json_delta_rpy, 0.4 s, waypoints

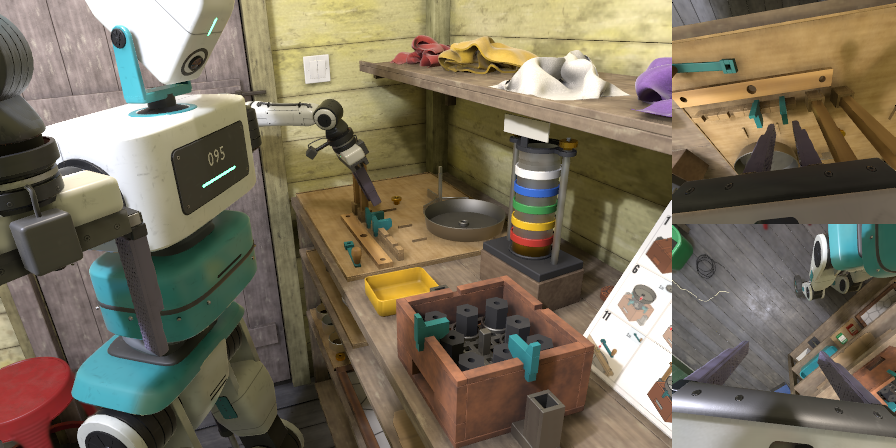R 240 -400 1137, 0 0 -100, 34 94 0, 128. L 250 557 943, 34 22 -91, -54 84 0, 31. Base. Camera 557 -632 1403, -30 87 -40, 95 30 -7

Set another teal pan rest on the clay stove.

{"left": {"position": {"x": -0.9, "y": 2.4, "z": -44.5}, "rotation": {"roll": 0.5, "pitch": 0.0, "yaw": 0.1}}}
